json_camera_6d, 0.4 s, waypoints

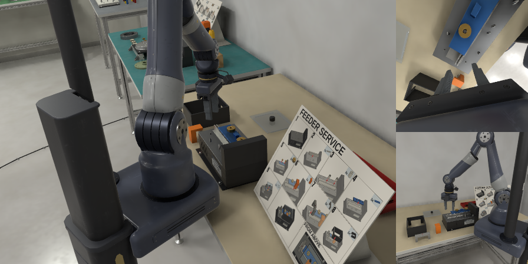R 49 -67 1420, 11 87 48, -40 48 -78, 48. Base. Camera 1629, -10 -87 -48
{"arm": {"position": [0.049, -0.067, 1.420], "rotation": [0.910, 0.109, -0.401, -0.402, 0.478, -0.781], "gripper": 0.048}, "base": [0.000, 0.000, 0.000]}

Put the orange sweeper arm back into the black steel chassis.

{"arm": {"position": [-0.017, -0.070, 1.496], "rotation": [0.990, -0.138, 0.038, 0.100, 0.470, -0.877], "gripper": 0.048}, "base": [0.000, 0.000, 0.000]}
